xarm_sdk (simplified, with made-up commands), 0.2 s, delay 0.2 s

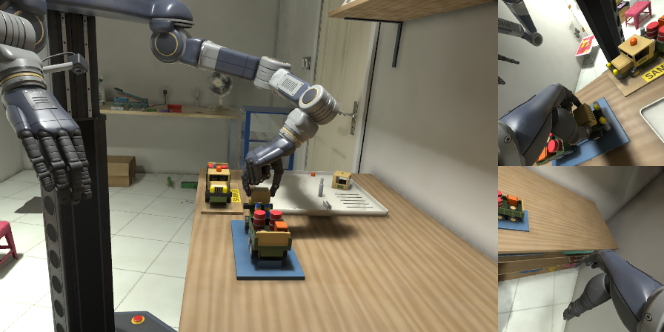R 400 -288 203, 0 0 -100, 100 0 0, 96, tips 15 -12 123, 21 106 124, 4 106 125, -13 107 122, -28 104 102. L 475 132 105, 0 0 -100, 73 69 0, 24, tips 14 -20 124, 14 -73 125, 7 -45 63, -10 -43 56, -22 -42 51. Base. Camera 928 -538 387, -57 78 -27, 80 60 6
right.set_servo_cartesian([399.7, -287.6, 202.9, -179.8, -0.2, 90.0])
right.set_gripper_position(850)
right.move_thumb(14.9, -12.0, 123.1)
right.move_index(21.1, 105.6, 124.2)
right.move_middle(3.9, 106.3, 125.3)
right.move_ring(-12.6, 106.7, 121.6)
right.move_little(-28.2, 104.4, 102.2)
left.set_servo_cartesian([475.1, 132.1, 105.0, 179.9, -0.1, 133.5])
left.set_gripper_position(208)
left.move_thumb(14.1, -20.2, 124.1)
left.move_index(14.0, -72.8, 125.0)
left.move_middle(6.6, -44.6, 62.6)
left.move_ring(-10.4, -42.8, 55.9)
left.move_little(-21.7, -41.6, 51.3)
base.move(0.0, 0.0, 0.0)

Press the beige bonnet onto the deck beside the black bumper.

right.set_servo_cartesian([399.9, -287.6, 202.9, -179.8, -0.1, 90.0])
left.set_servo_cartesian([475.8, 132.5, 83.3, 180.8, -0.3, 135.1])
left.set_gripper_position(74)
left.move_thumb(16.1, -48.1, 116.1)
left.move_index(18.3, -45.0, 116.9)
left.move_middle(6.6, -44.7, 62.6)
left.move_ring(-10.6, -43.1, 55.4)
left.move_little(-21.2, -41.6, 51.4)
